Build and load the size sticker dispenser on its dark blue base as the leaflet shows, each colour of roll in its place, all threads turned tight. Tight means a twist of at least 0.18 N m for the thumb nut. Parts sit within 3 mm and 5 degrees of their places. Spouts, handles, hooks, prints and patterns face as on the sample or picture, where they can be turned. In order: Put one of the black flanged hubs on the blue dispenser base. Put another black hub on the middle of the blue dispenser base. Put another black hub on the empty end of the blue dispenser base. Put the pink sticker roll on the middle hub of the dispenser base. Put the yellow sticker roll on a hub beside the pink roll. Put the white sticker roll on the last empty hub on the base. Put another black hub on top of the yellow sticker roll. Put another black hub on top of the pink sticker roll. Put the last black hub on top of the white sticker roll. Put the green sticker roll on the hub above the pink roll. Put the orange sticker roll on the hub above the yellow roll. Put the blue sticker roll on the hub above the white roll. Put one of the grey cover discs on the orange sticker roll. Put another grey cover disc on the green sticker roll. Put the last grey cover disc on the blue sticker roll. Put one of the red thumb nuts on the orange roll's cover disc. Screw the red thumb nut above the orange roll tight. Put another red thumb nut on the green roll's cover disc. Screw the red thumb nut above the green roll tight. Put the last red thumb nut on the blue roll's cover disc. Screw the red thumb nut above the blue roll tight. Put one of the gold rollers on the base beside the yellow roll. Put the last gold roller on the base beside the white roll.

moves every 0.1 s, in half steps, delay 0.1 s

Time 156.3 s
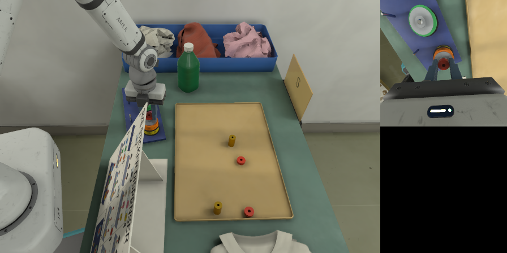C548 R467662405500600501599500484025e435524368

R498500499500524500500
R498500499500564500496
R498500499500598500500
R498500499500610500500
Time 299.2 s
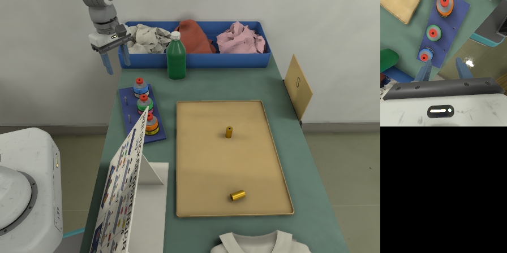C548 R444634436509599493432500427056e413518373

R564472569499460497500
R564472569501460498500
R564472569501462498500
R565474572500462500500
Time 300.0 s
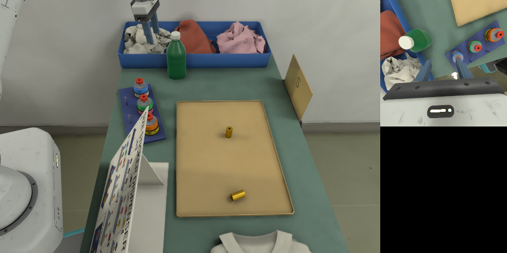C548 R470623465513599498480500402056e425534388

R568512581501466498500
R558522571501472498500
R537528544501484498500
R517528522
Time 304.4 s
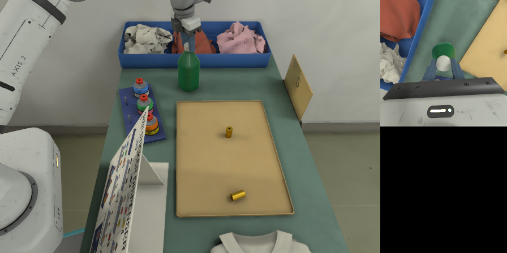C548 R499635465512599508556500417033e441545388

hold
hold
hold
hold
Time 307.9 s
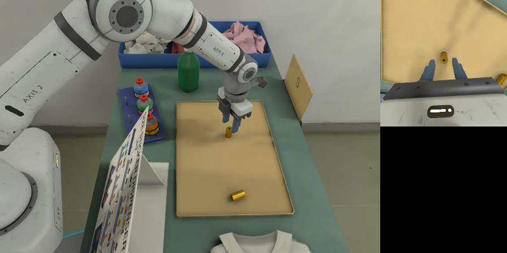C548 R533665400501600500549500413040e468550363

R501528498
R500530500502500501489
R500528500
R500522500
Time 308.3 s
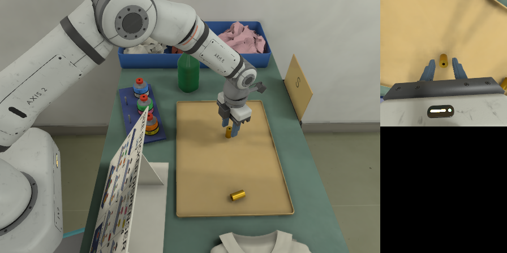C548 R533670400500600500549500413040e470553364

R500514500
hold
hold
R500498500500500500487
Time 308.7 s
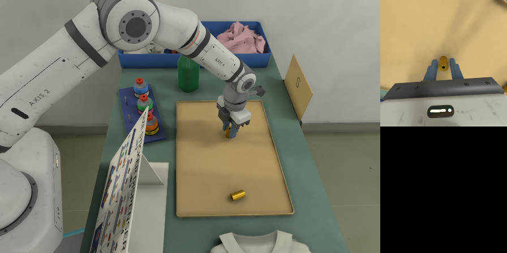C548 R533673400500600501549501413029e471555364

hold
hold
hold
R500498500500500500496
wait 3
R500488500
R495472501
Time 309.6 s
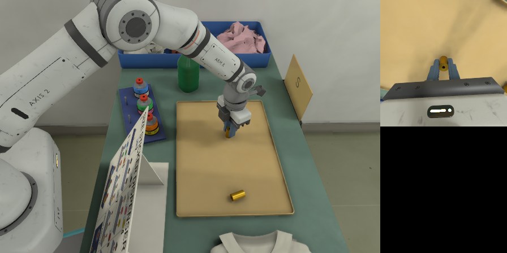C548 R533673400500600501549501413019e471555364

R473454510
R445446519
R418450529
R401464535
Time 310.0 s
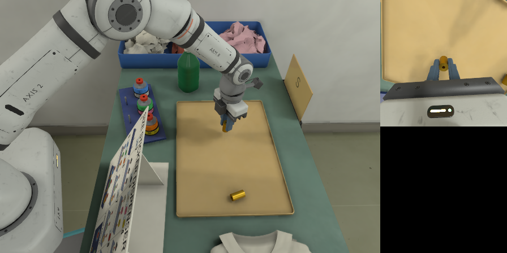C548 R530667401500600501549501413019e466548364

R392476539
R389482540500502500500
R387484536
R387484532
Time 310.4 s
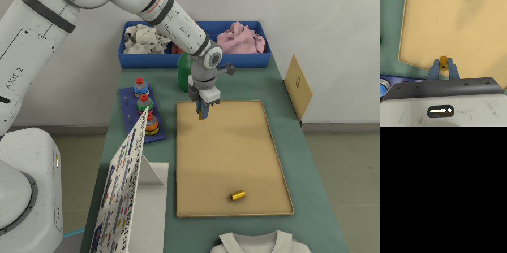C548 R510660408500600501549500413019e454537368

R386484529
R386484524
R383484518
R383484511
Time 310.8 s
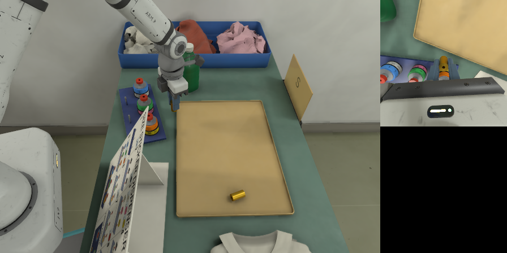C548 R487657415501600501548500412019e441529370

R384486497
R387488488
R399498479
R418512478
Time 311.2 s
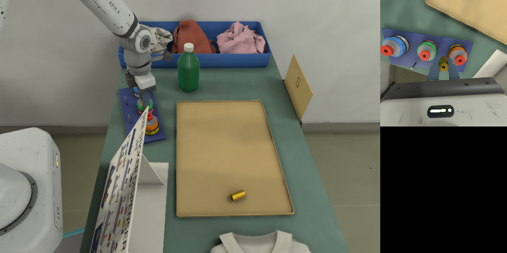C548 R463655416501600501548500412019e428521369

R449524484
R477528491
R495518497
hold
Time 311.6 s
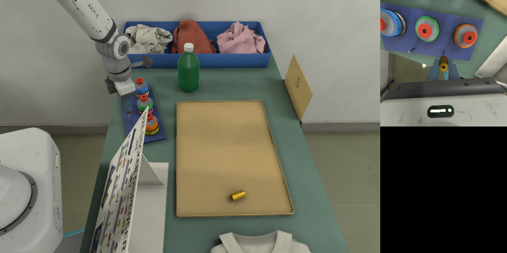C548 R449658412500600501548501413019e424520370

hold
hold
hold
R501508503
R501514503
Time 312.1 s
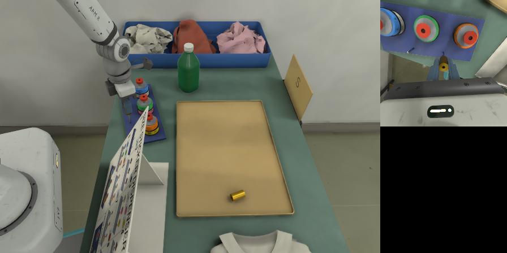C548 R449659412500600501548501412019e424521371

R501518503
R502516501
R500518500
R500518500
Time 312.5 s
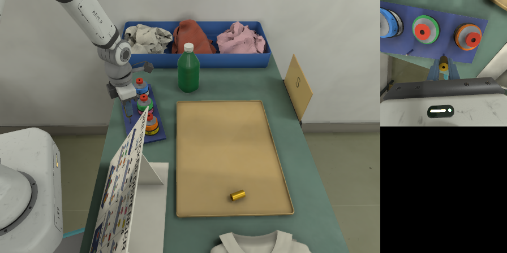C548 R449663412500600501548501412019e425523373

R500512500
hold
hold
R500508500
R500518500
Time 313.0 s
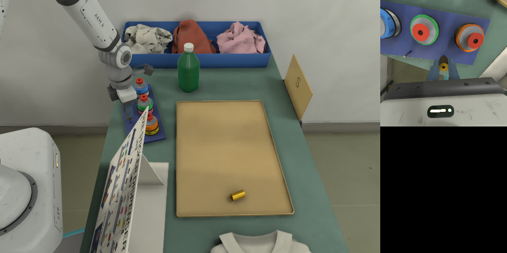C548 R449665412500600501548501412019e426524375

R500528500
R500530500
R500526500
R500516500500500500518
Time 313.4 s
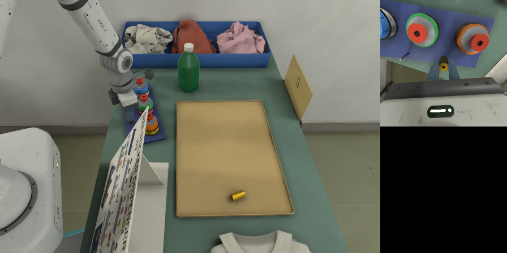C548 R449670412500600501548501412019e428527378

R500508500
hold
hold
hold
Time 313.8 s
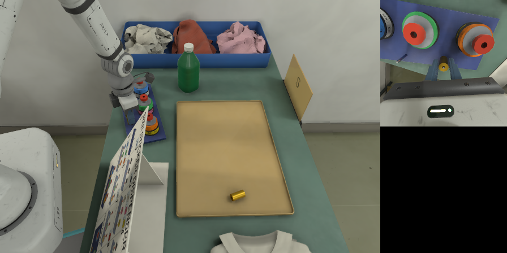C548 R449672412500600501548501412024e429529379

hold
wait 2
R500486500500500500503
R500468500499500502500
R498438499495502509500
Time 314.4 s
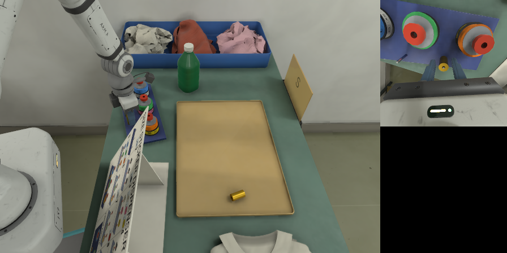C548 R449671412500600501548500412037e429528379

R499416495491504516500
R510400487487504522500
R523402472486506529500
R549428455485506530500
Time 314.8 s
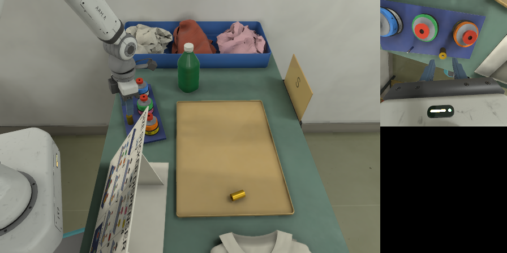C548 R449656411491599496547500412040e426521370

R570462439484506532500
R582496430483506534500
R586514427482506536500
R587522426483506534500
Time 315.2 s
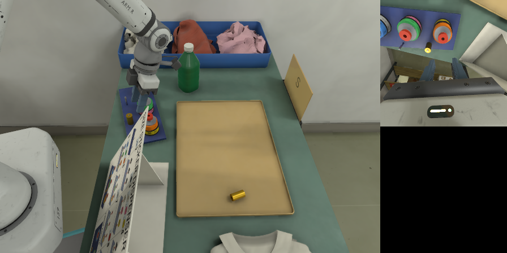C548 R462646400469594486543501410040e436522364

R587524426484506532500
R589524427485506530500
R588522428487506527500
R590524429493502517500
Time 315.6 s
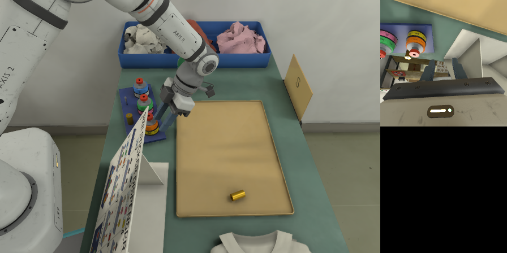C548 R479651386447582478539500408040e456536362

R591526430498500508500
R593526431499500502500
R596526431
R596526431
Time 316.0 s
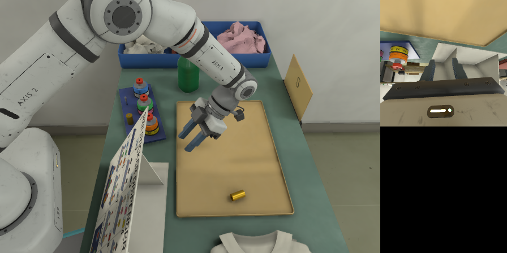C548 R498655371440577477537501407040e471549356

R594528430
R593528431
R593526431
R588524436
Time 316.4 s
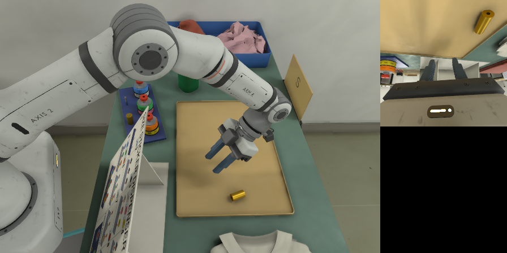C548 R517661357440577477537500407040e481561348

R579522444
R559518458
R538510474
R516504488
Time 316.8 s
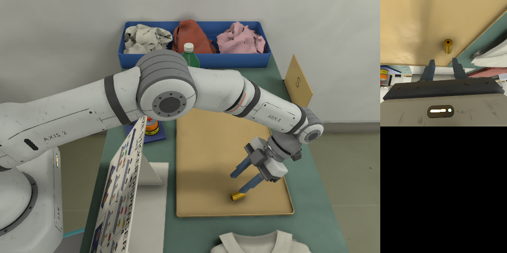C548 R533665346440577476537500407040e488577342

hold
R500500500
hold
hold
R498508499499500502500
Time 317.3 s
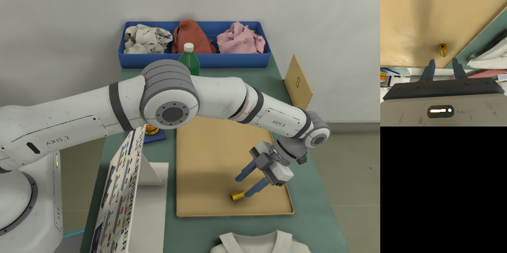C548 R536666344441577476537500407040e489580341

R498516499498500503500
R498524499497500505500
R498528499
R498532499498500503500
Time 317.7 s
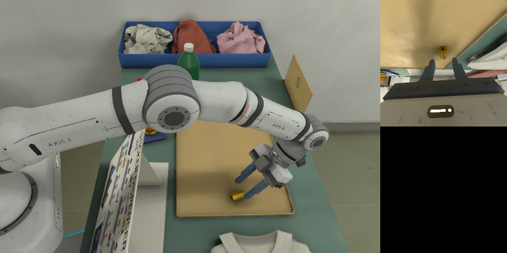C548 R535669344439575475537500407040e490583341

R498532499
R500528500
R500520500
R500512500
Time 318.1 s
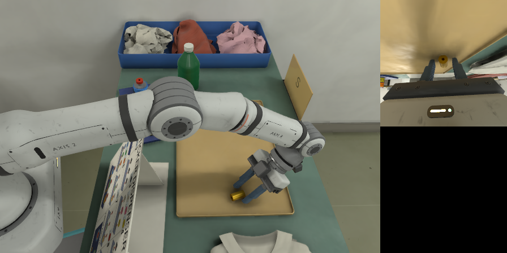C548 R535675344438574474537500407040e491589341

hold
hold
R498506499501500498476
hold
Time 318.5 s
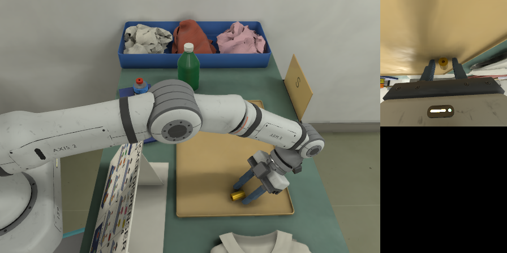C548 R535676344438574475537500407040e491591341

hold
hold
hold
hold
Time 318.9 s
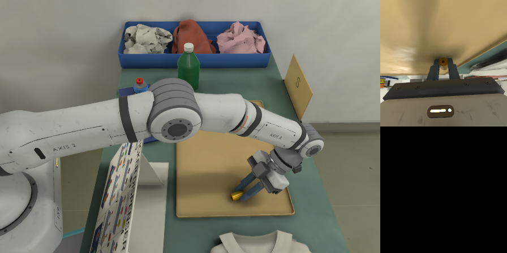C548 R535676344438574475537500407019e491590341

hold
R499506497500500500496
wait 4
R499494497
R497478501
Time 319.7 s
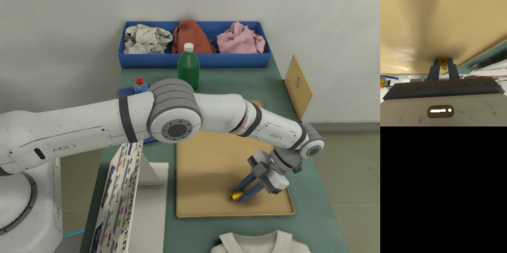C548 R535676344438574475537500407019e491590341

R491450511500502496500
R481432528504504489500
R464434551507508481500
R449448572511512474500
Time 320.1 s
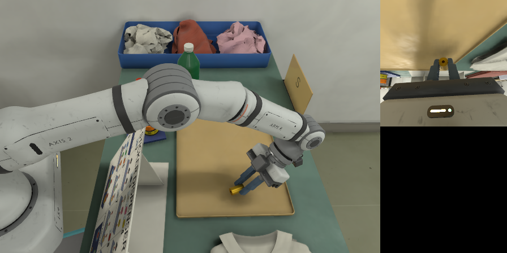C548 R533668346440577477536500407019e489579342

R440464588511514469500
R438476591510514467500
R436486590510514467500
R437488588510514467500
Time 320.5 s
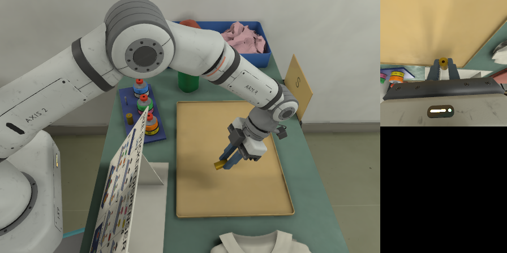C548 R524661360453587486529500404019e477553347

R437488584508514466500
R439488580509512464500
R439488578508512463500
R439488573507514465500
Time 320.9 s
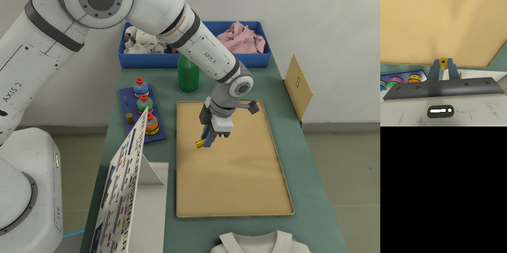C548 R510658380478597495519500402019e462537353

R437488572506514466500
R437488570504514465500
R436486567505514464500
R435486564505514464500
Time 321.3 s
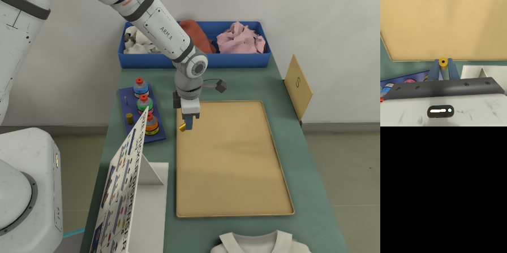C548 R497656394503600500509500400019e447526359

R434486561502512464500
R435486560500512468500
R435486557500514468500
R432486553500514468500
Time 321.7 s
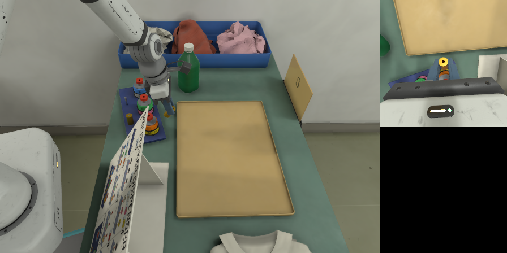C548 R484653407527596500501500400019e432521366

R428484556499514465500
R423482557498514464500
R419482557498514464500
R414482556496514463500
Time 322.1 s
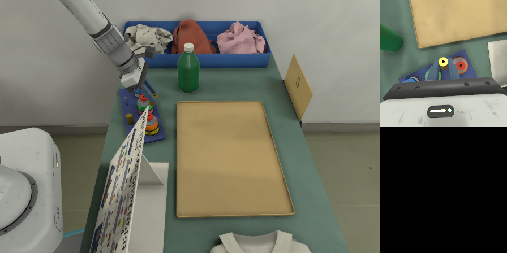C548 R471650417546589497493500400019e419521375

R410490556495514465500
R408498555496514467500
R422518547495512472500
R439538537497510477500
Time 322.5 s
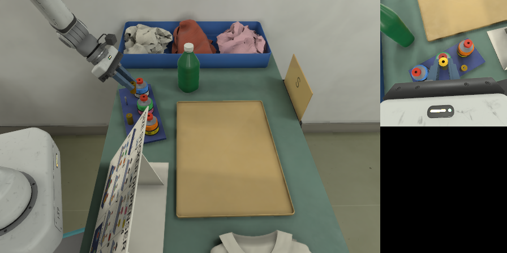C548 R451648429567573488482501402019e404527387

R465548521496506486500
R485540510
R497522501
R500510500
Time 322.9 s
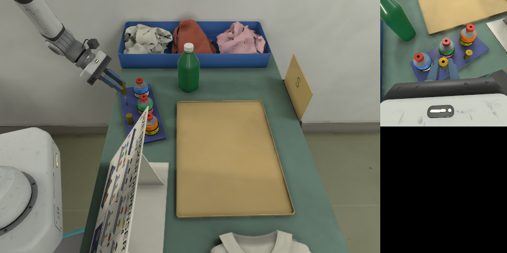C548 R442656435574564483477500403019e396538398

hold
hold
hold
R503502499502500504500
R505506499503500506500
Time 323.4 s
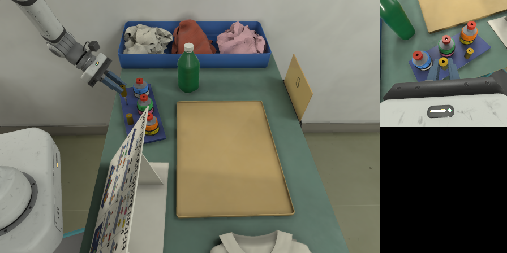C548 R442657435574565483477501403019e397539398

R504508498501500505500
R501508498
R500510500
R500512500
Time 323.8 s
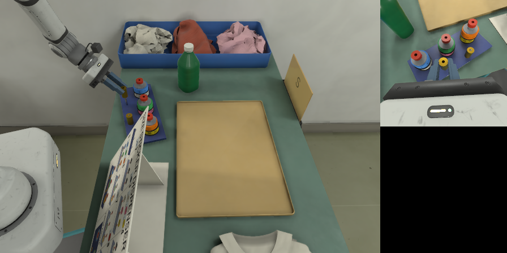C548 R443658434572567484477501403019e398538398

R500514500
R500512500
R500508500
hold
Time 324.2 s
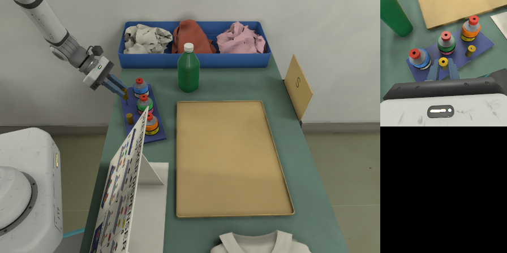C548 R443661434572567484477501403019e398540400

hold
hold
R500510500
R500520500
R500530500
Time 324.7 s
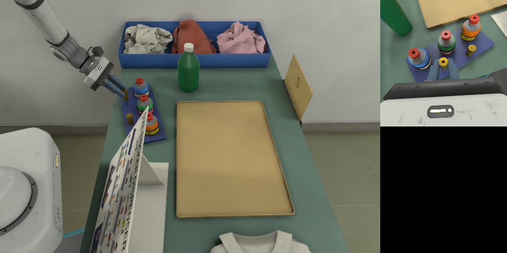C548 R443662434572567484477501403019e398541400

R500532500
R500526500
R500518500499500502518
R500508500
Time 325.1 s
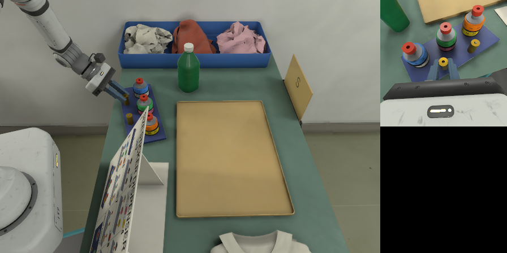C548 R443668435572567484477501403019e398545403

hold
hold
hold
hold
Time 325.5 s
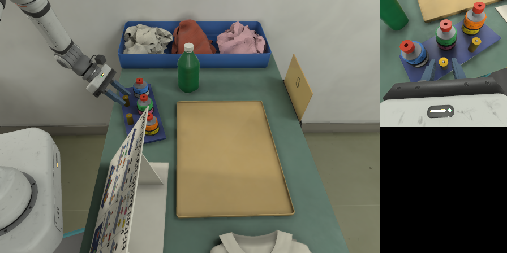C548 R443669435572568483477500403037e398546404

R496490500502500501500
R490476501502500504500
R481452505503500511500
R473430507504500516500
R463412508504500521500
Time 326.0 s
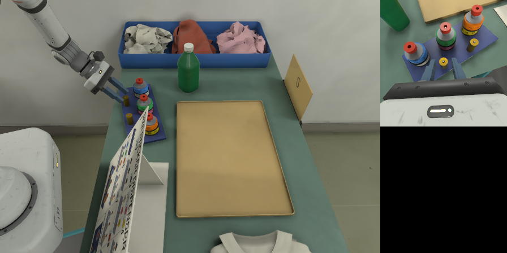C548 R441665435569570484477501403037e398542401

R458406508505500524500
R460410509505500524500
R465420508505500519500
R474442506504500514500
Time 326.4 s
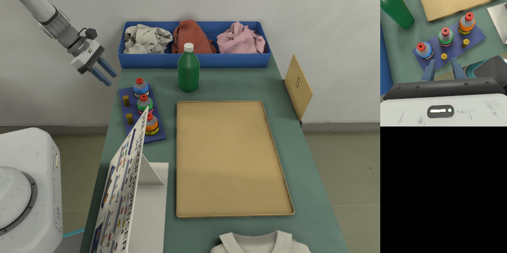C548 R433647437558581487477501403037e396527387

R482464503
R492484502500500504500
hold
hold
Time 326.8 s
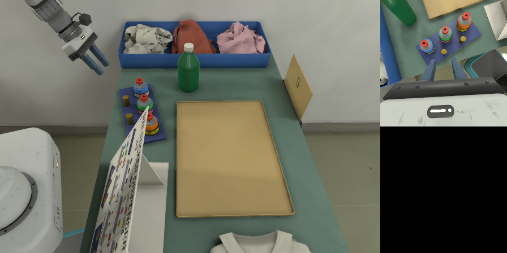C548 R429638437552585489478501403037e396521380

hold
hold
hold
hold
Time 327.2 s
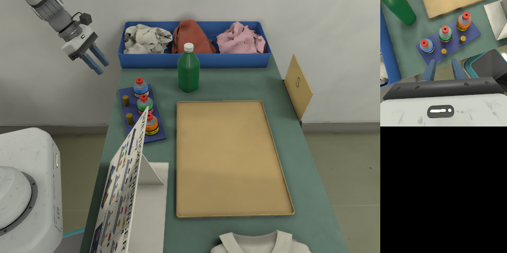C548 R429638438552585489478501403037e396521380

hold
hold
hold
hold
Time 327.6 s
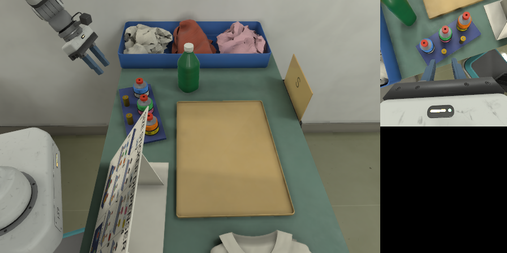C548 R429638438552585489478501403037e396521380

done
